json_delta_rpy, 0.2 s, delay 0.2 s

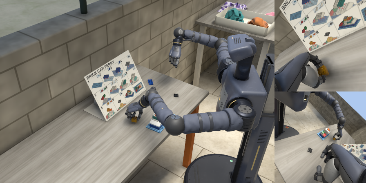R 358 -420 163, -1 0 -100, 18 98 0, 15, tips 17 26 106, 17 67 108, 7 44 74, -10 40 66, -22 39 59. L 605 -11 33, 0 0 -100, -98 22 0, 26, tips 15 -27 124, 23 -68 125, 6 -68 125, -10 -40 64, -21 -39 58. Base. Camera 472 1349 1177, 7 -82 -57, -100 -9 0

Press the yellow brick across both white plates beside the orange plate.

{"left": {"position": {"x": -34.7, "y": -5.0, "z": 33.5}, "rotation": {"roll": 0.0, "pitch": 0.0, "yaw": -3.7}, "grip": 0.10, "ring": {"ring_x": 0.0, "ring_y": 0.1, "ring_z": -0.9}}}
